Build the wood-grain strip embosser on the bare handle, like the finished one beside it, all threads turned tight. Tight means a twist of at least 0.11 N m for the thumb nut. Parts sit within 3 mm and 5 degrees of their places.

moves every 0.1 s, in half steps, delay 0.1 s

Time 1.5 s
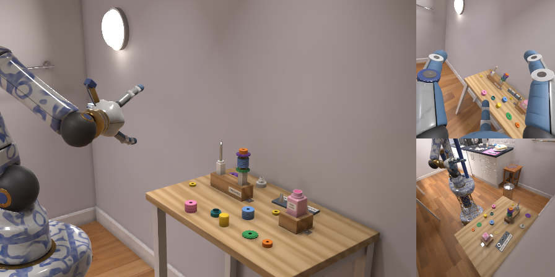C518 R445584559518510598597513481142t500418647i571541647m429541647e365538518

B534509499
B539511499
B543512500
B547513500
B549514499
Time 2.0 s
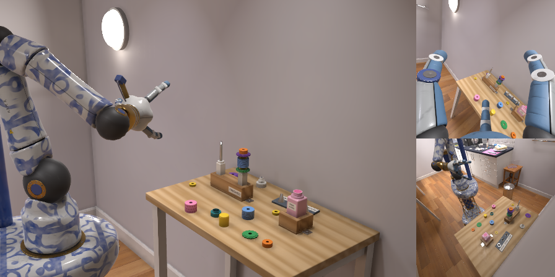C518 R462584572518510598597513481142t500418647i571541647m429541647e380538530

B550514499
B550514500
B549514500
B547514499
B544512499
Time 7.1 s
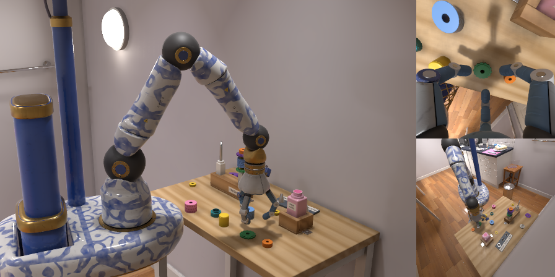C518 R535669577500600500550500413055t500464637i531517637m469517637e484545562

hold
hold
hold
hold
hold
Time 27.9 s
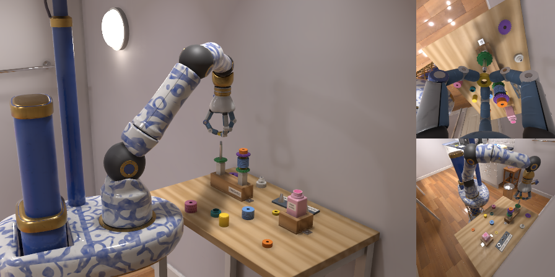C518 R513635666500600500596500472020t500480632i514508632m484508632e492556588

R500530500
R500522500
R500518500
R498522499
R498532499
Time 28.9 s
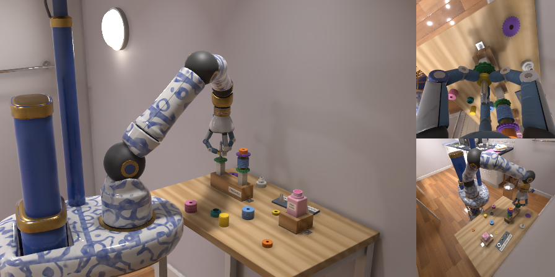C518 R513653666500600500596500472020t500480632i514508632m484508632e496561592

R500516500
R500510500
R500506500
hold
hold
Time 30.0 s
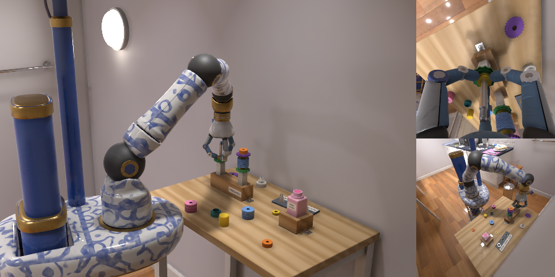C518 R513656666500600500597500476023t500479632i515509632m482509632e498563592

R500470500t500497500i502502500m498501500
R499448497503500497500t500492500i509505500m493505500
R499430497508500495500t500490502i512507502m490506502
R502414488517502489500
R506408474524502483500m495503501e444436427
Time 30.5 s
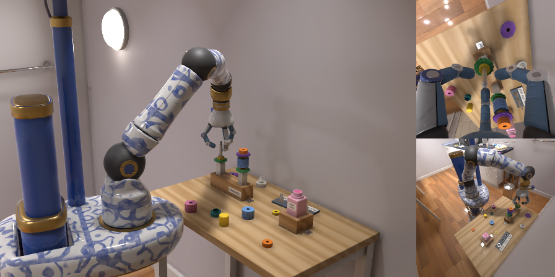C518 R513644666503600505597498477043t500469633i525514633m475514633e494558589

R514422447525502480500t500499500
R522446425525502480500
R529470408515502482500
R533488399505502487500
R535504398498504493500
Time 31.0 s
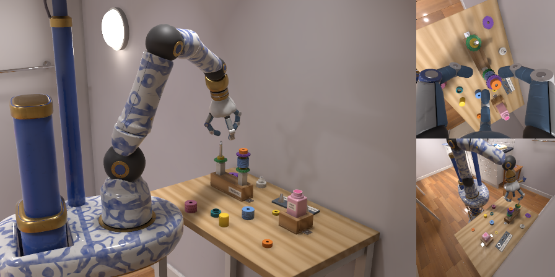C518 R519628648521595524595486474049t500467634i528516634m471516634e473541568

R535512398495504496500
R534520400493504497500
R533530403491504496500
R531544409489504502500e516502480
R530556417486502508500
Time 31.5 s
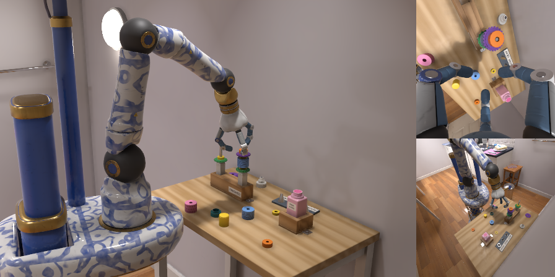C518 R528634622525595519594481471049t500467634i528516634m471516634e457537564

R527570429483502517500
R521582446480502524500
R517588462482502525500
R512586475484502524500
R505570487489502517500
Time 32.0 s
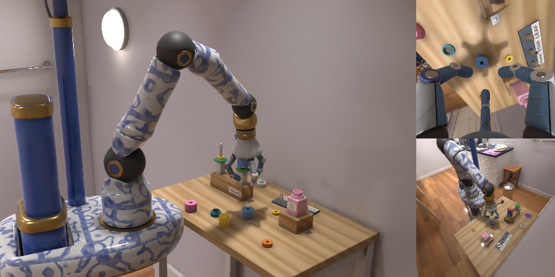C518 R534655606507600504596495472050t500467634i528516634m471516634e481544555

R502554494494500510500
R501536498
R500524500e518512498
R500514500
R500508500
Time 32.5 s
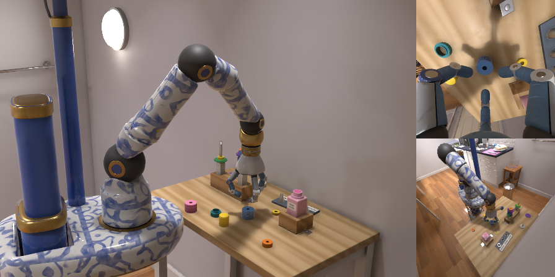C518 R534666604500600500596500472050t500467634i528516634m471516634e494552556

hold
hold
hold
R499510497
R499522497
R499534497
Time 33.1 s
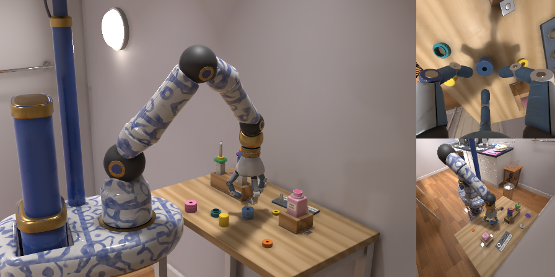C518 R534668604500600500596500472050t500467634i528516634m471516634e495552556

R498540499
R500540500
R500534500
R500524500
R500516500
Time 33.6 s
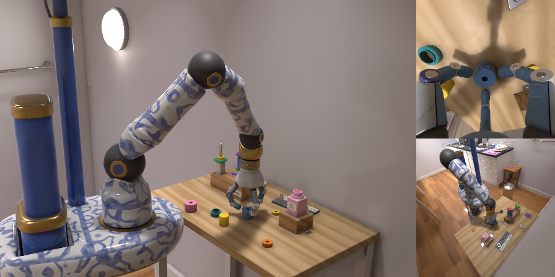C518 R534678604500600500596500472050t500467634i528516634m471516634e500556558

R500510500
R500506500
hold
hold
hold
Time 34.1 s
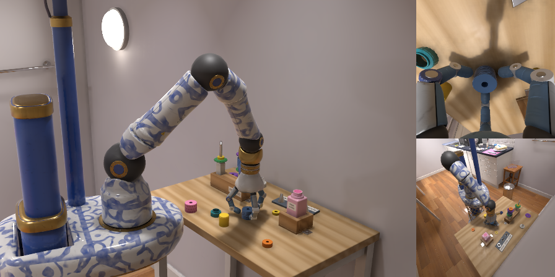C518 R534681604500600500596500472050t500467634i528516634m471516634e502558559

Rt500505499i496498499m505498499
hold
hold
Ri496498499m505497499
Ri495497500m504497500
Rt500502500i495497500m504497500
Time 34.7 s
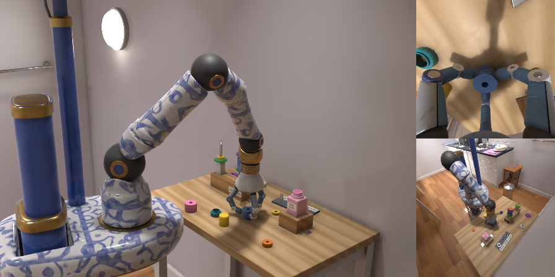C518 R534681604500600500596500472038t500472633i523514633m477513632e502558559

Rt500506500i498499500m500500501
Rt500503499i498499498m503499499
Rt500504497i495497496m506497496
Rt500505496i492495494m509495494
R500494500t500505497i492495495m508495495
R498480499i493496497
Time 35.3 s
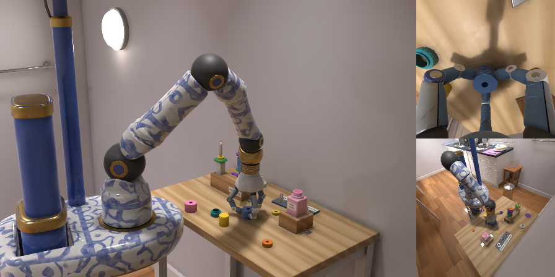C518 R534681604500600500596500472034t500474632i521513632m479512632e502558559

R498462499501502498500m507496497e478482485
R500446500501502496500
R498426506506500490500
R493408512510500480500
R488400521514500475500
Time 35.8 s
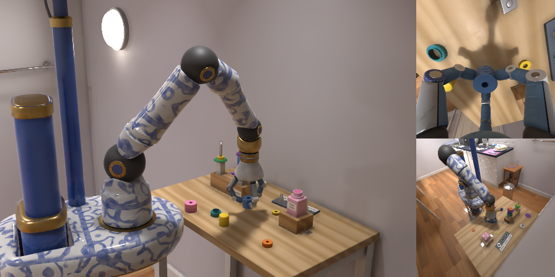C518 R534669604504600502596497471034t500474632i521513632m479512632e493551556

R486400531517500472500
R483408543516498476500
R479414554514498486500
R479424567511500494500e441484520
R477434577508500501500e471494514
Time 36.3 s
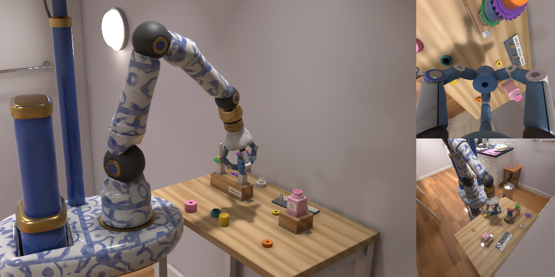C518 R530643615525596515593480470034t500474632i521513632m479512632e463538560

R471444585506498507500e508502507
R470452594502498511500
R471462596495498518500
R469470602486500525500
R470480600482500525500
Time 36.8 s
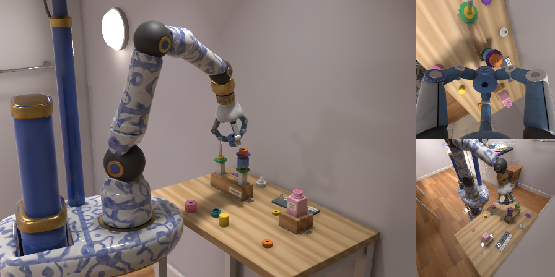C518 R522628638519597518595487470034t500474632i521513632m479512632e469539563

R472488594479500522500
R473494582481500516500
R477498564487500510500e542544568
R485498544494500504500
R491498529
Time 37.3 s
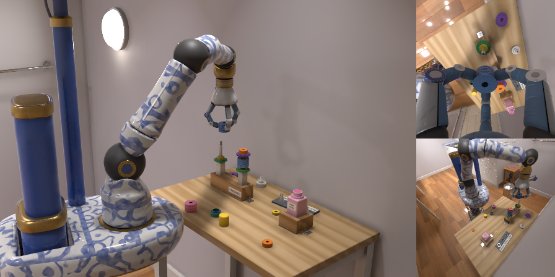C518 R515625660501600500596499471034t500474632i521513632m479512632e490552583

R493498519
R496498511502498501500
R498498506
hold
hold
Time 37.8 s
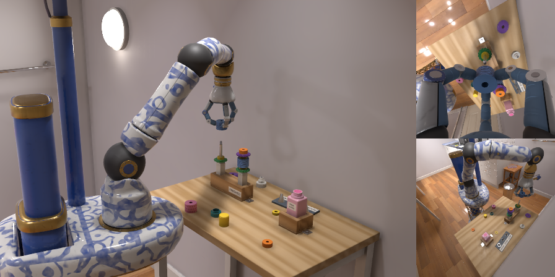C518 R513625665500600500596500472034t500474632i521513632m479512632e492555587

hold
R500514500i492497496m506495496
R500530500
R498542499
R499548497
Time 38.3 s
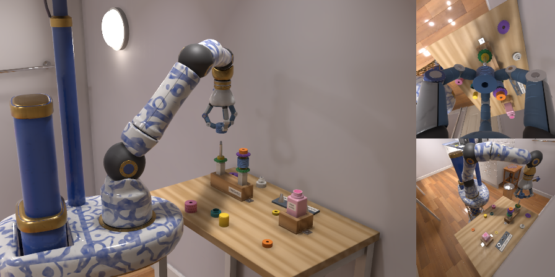C518 R513629666500600500596500472034t500474632i521513632m479512632e492555587

R498540499
R500528500
R500520500
R500520500
R500528500e512510502
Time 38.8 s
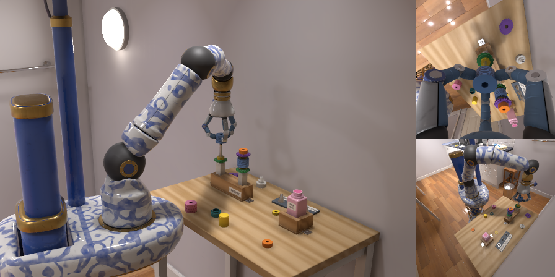C518 R513638665500600500596500472034t500474632i521513632m479512632e494557588

R500538500e514514503
R501544498e513514505
R500542500
R500534500
R498524499
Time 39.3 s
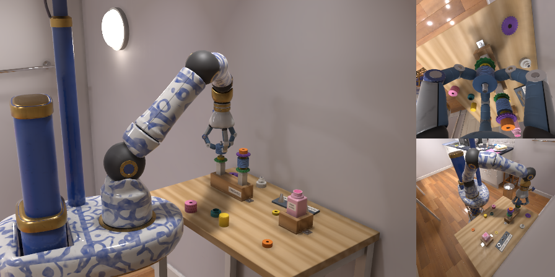C518 R513649665500600500596500472034t500474632i521513632m479512632e497560590

R498514499
R500508500i494496497m508496496
hold
hold
R501500498500498500500t500504499i495497498m505497498
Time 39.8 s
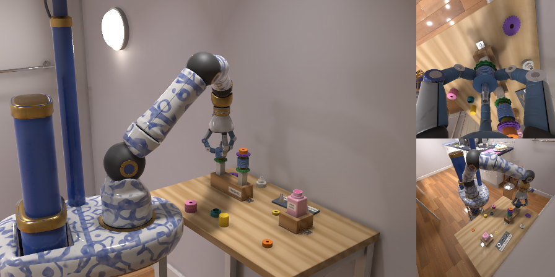C518 R513651665500600500596500472034t500474632i521513632m479512632e497561590

R501500498500494500500t500501499i498499499m502499499
R500500500500492500500t500499500i500501500m499500500
R500498500500494500500t500499500i501501500
R500486500500496500500t500498500i501501500m498501500
R500468500t500498500i502501500m498501500
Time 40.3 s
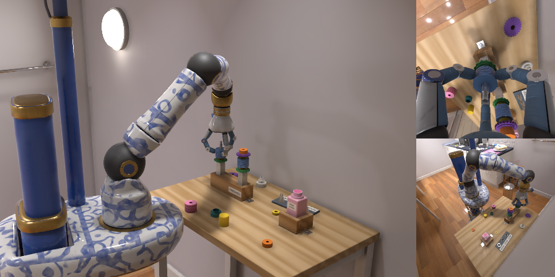C518 R513651665500600500597500476037t500472632i523514632m478513632e498561590

R501446498501498498500t500495501i505503501m494503501
R502428494503496497500
R514418482512490492500t500497501i504502501e476462452
R526418467518482486500m498501501e468452428
R534434451521478480500m499501501e458450420
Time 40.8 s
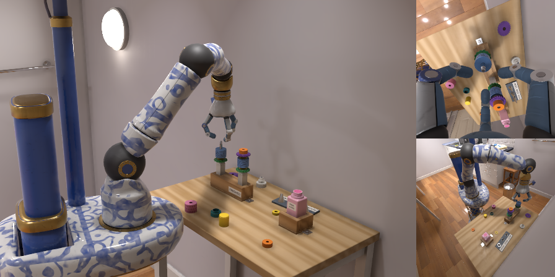C518 R515634663505600506598497482049t500467633i527516633m472516633e493555584

R539458442518478477500
R547478439514476475500
R550490436509474476500
R554498433502472479500
R556504427494470483500
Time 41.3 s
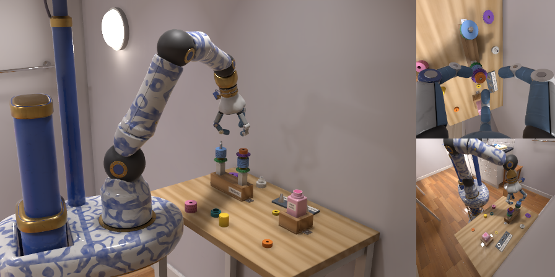C518 R527625647522595523597477504050t500467633i528517634m472516634e480543564

R558512428488468487500e508504458
R557518430485468488500e520510460
R556526432483468487500e523514464
R553534435483468487500
R550544438483468489500
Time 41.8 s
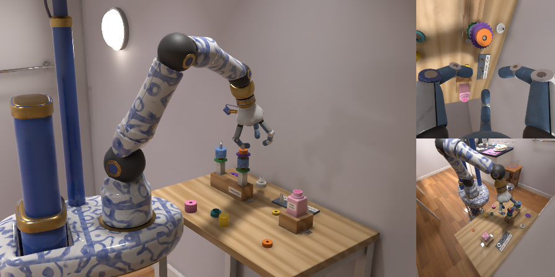C518 R543630628527594519588467535050t500467633i528517634m472516634e482544553

R548554441484468492500
R543562450482470502500
R535566460481472510500
R529570470481474516500e576558493
R523574474479476520500e577566500
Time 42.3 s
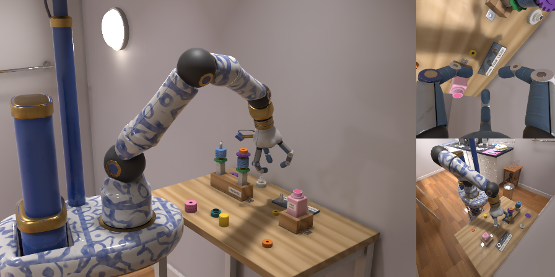C518 R554646615521597512574476563050t500467633i528517634m472516634e494553547

R518578481482478523500
R513578488487482523500
R509568493489486517500
R504554495494490510500
R501538498
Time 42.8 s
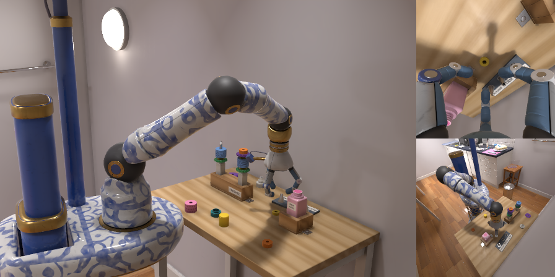C518 R557666610501600501563499577050t500467633i528517634m472516634e512570549

R500524500
R500514500500500500500
R500508500
R500504500
hold
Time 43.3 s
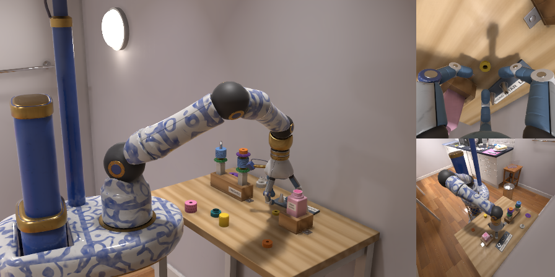C518 R557672610500600500562500578050t500467633i528517634m472516634e515574550

hold
R500514500t500503499i498498499m502499499e507510498
R500528500t500505499i496497499m504498499e513518501
R499540502498500499500e513520505
R499544502i496498500m504498500
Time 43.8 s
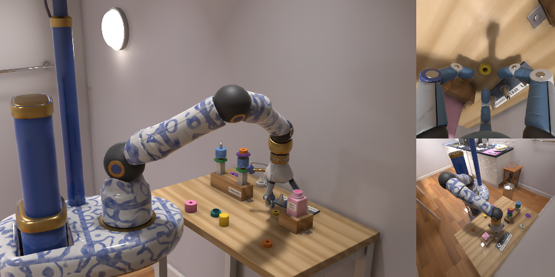C518 R557676610500600500563500578044t500470633i526515633m474515633e516576550

R500538500i498499500m503498500
R500526500t500501500
R500514500t500502500
R500508500
R500504500
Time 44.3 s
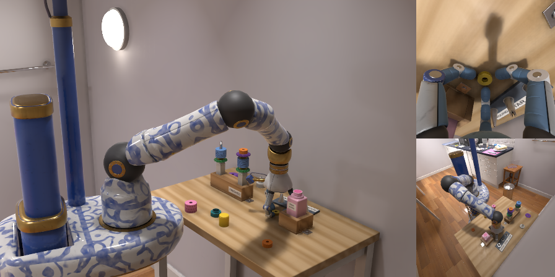C518 R557683611500600499562500578037t500473632i523513633m477513633e518580552

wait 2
Rt500504500i496497500m505497500
hold
Rt500504500i495497500
Rt500503500i495498500m505497500
Rt500503500i495498500m505498500
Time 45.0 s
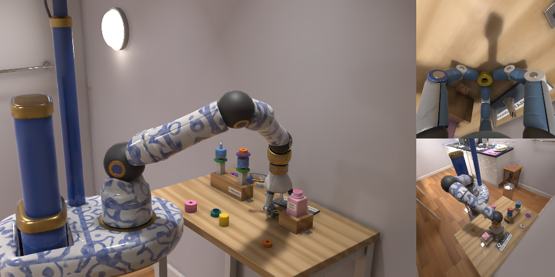C518 R557684611500600500562500578028t500477632i520511633m482511633e519580552

Rt500503500i495498500m505498500
Rt500499500i499499500m501500500
Rt500501498i497498497m503498497
Rt500503497i494497495m506496495
Rt500505497i493496495m507496495
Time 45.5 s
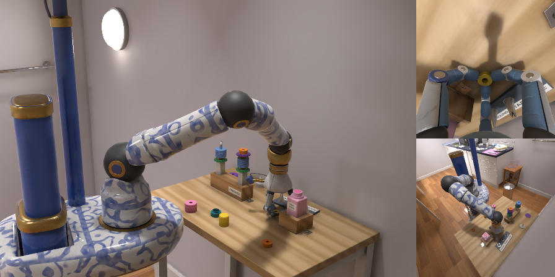C518 R557684611500600500563500578023t500479633i516509633m484509633e519580552

R500492500
R500480500i494497497
R498464499501500498500
R497446501501500496500
R495428502506500490500e469454481
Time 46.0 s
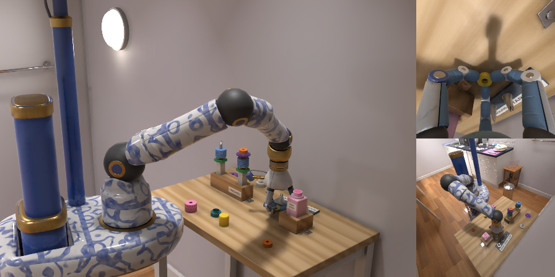C518 R557680611501600500563500578021t500480632i516509632m485508632e517578551

R491412507510498480500e449436476
R484404513513498473500e433422479
R476402523516498470500e422418485
R471408532515496473500e424428492
R465414540514496482500e432444499
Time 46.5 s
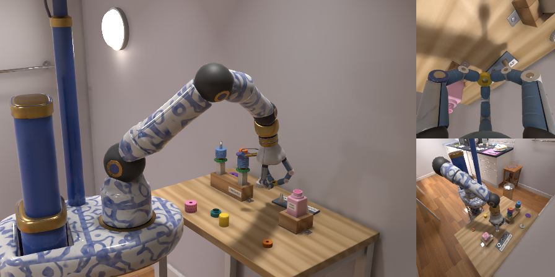C518 R554656614520597509560480578021t500480632i516509632m485508632e502560546

R459420551511496489500e446460507
R452430559507496498500
R446442567505496504500
R443452575506494507500
R440460578503494508500
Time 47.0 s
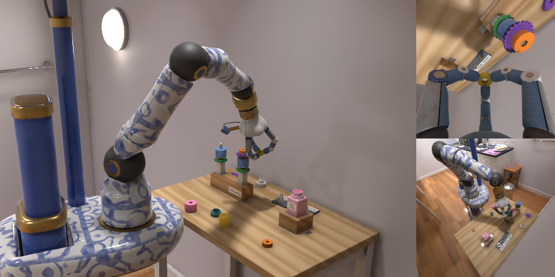C518 R543636628528594518555468578021t500480632i516509632m485508632e489549550

R437470579497496514500e519506546
R439478581490496520500e538520562
R440486582484496526500e548534581
R441492580479498526500e545540595
R443498575479498522500e534542601
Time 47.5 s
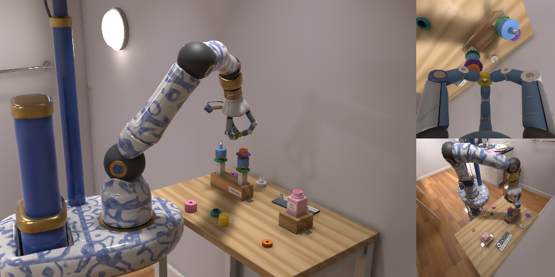C518 R526629650514598514555481581021t500480632i516509632m485508632e495552564

R452504563481498516500e522538588
R462508550487498510500e511530566
R474512533e504518540
R484512520
R493512508500500500500
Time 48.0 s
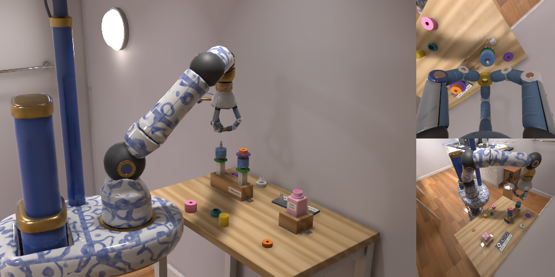C518 R514630665500600500555500583021t500480632i516509632m485508632e500561585

R499510504
hold
hold
hold
R498514499
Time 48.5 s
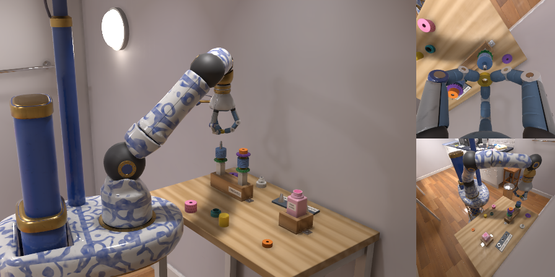C518 R513632666500600500556500583021t500480632i516509632m485508632e500562586

R498528499
R500534500
R500532500
R501526498
R500520500m505496497
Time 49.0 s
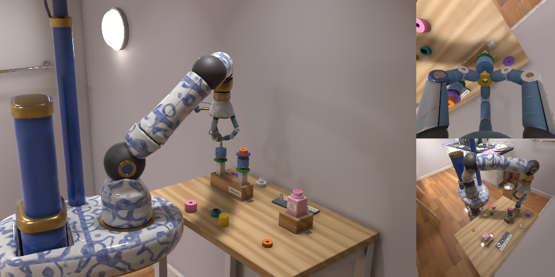C518 R513639666500600500555500583021t500480632i516509632m485508632e501563587

R500520500
R500524500
R500524500
R501520498
R500514500
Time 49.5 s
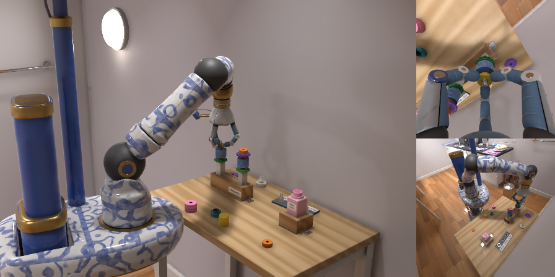C518 R513645666500600500555500583021t500480632i515509632m485508632e503565587

R500508500
R500504500
hold
hold
R500500500500504500500t500502499i497498499m503498499e505504498
R500500500500506500500t500500501i499500500m501500500
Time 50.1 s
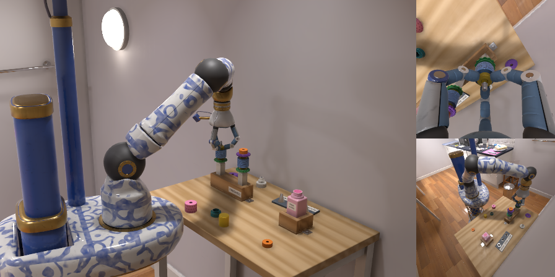C518 R513647666500600500555500583021t500480632i515509632m485508632e503565588

R501500498500508500500t500499500i501500500m499500500
R500498500500508500500t500498500i501501500m498501500
R500486500t500498499i502501499
R500472500t500497500i502502500m498501500
R500452500503502499500t500492501i508505500m492505500
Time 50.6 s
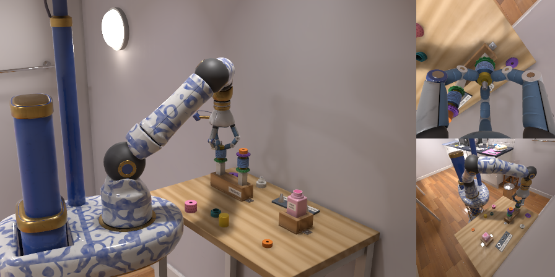C518 R513646666500600500560500580025t500477632i517510632m483509632e503565587

R502440505508502497500t500489504i512507504m487508504
R511444521514506492500t500490505i511506505
R519456540517508489500i507504504m493505504
R527474558522510487500
R532490568529512486500e500506511
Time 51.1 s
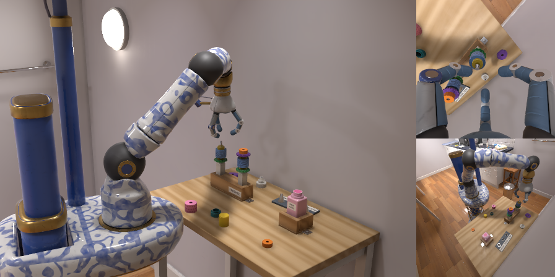C518 R515633671506599508563490577052t500465637i529517636m471516636e499560586

R532516566531514486500e506512511
R532540562526516489500e510518519
R526566551509516499500
R517584539494516510500
R512590524483516517500
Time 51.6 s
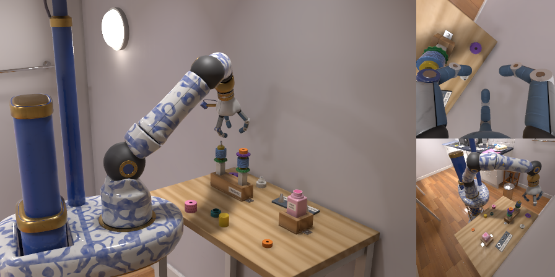C518 R524639688516595526571470564054t500465637i530517637m470517637e501565592

R506586511476514519500
R502584505475512516500
R501580503477510515500
R502566501483508511500
R500550500490504505500e503546525
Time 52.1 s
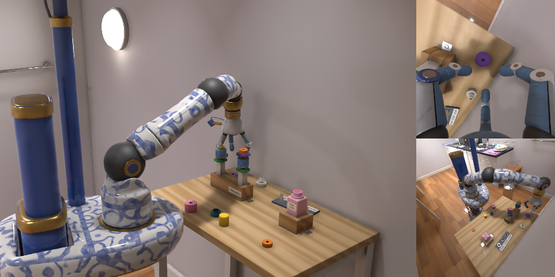C518 R525662691503600505581495558054t500465637i530517637m470517637e504585610

R500534500495502502500
R500522500
R500514500
R500508500
R500504500
